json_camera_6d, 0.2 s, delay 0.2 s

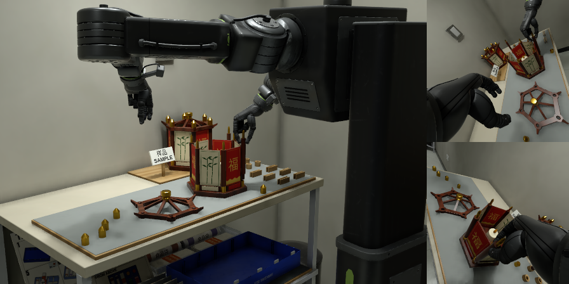R 92 -5 1538, -4 100 9, -97 -6 25, 4, tips 13 26 104, 13 50 105, 6 37 56, -8 35 50, -17 32 47. L -181 -64 1309, 1 98 22, -9 22 -97, 43, tips 12 -11 104, 20 -67 105, 6 -67 105, -8 -34 55, -18 -33 50. Base. Camera 507, 0 -98 -22
{"right": {"position": [0.092, -0.005, 1.538], "rotation": [-0.256, 0.074, -0.964, -0.966, -0.064, 0.251], "gripper": 0.004, "thumb": [0.013, 0.026, 0.104], "index": [0.013, 0.050, 0.105], "middle": [0.006, 0.037, 0.056], "ring": [-0.008, 0.035, 0.050], "little": [-0.017, 0.032, 0.047]}, "left": {"position": [-0.181, -0.064, 1.309], "rotation": [0.996, 0.014, -0.087, -0.088, 0.222, -0.971], "gripper": 0.043, "thumb": [0.012, -0.011, 0.104], "index": [0.020, -0.067, 0.105], "middle": [0.006, -0.067, 0.105], "ring": [-0.008, -0.034, 0.055], "little": [-0.018, -0.033, 0.050]}, "base": [0.000, 0.000, 0.000]}

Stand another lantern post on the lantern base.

{"right": {"position": [0.088, 0.001, 1.541], "rotation": [-0.256, 0.075, -0.964, -0.966, -0.067, 0.251], "gripper": 0.000, "thumb": [0.013, 0.031, 0.103], "index": [0.014, 0.045, 0.104], "middle": [0.005, 0.037, 0.056], "ring": [-0.008, 0.035, 0.049], "little": [-0.016, 0.031, 0.047]}, "left": {"position": [-0.181, -0.064, 1.310], "rotation": [0.996, 0.014, -0.087, -0.088, 0.222, -0.971], "gripper": 0.043, "thumb": [0.013, -0.012, 0.104], "index": [0.020, -0.067, 0.105], "middle": [0.006, -0.067, 0.105], "ring": [-0.008, -0.034, 0.055], "little": [-0.018, -0.033, 0.050]}, "base": [0.000, 0.000, 0.000]}
